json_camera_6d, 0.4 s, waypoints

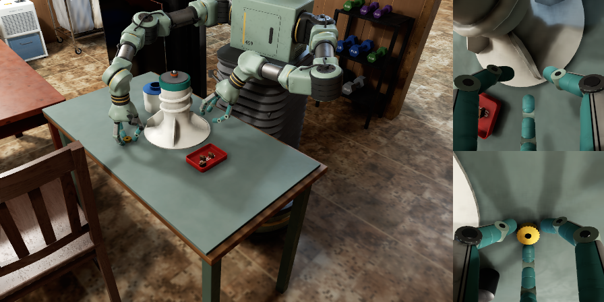R -358 -47 1316, -3 80 60, -99 6 -13, 37, tips 0 -26 147, 23 13 147, -23 13 147. L -62 -138 1343, -60 64 48, -2 -60 80, 43, tips 0 30 146, 25 -15 146, -26 -15 147. Base. Camera 1550, 3 -80 -61
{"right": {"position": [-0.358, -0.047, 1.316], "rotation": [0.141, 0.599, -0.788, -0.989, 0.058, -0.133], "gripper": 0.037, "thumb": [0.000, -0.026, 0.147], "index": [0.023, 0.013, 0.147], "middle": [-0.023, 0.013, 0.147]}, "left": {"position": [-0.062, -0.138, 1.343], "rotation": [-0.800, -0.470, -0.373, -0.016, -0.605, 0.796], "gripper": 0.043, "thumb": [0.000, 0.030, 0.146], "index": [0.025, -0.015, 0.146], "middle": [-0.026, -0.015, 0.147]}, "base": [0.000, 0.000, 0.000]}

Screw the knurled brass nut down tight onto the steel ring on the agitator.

{"right": {"position": [-0.358, -0.047, 1.316], "rotation": [0.141, 0.605, -0.784, -0.989, 0.054, -0.136], "gripper": 0.011, "thumb": [0.000, -0.018, 0.147], "index": [0.016, 0.009, 0.147], "middle": [-0.017, 0.009, 0.147]}, "left": {"position": [-0.062, -0.137, 1.343], "rotation": [-0.799, -0.465, -0.381, -0.025, -0.608, 0.794], "gripper": 0.044, "thumb": [0.000, 0.030, 0.146], "index": [0.026, -0.015, 0.146], "middle": [-0.026, -0.015, 0.146]}, "base": [0.000, 0.000, 0.000]}
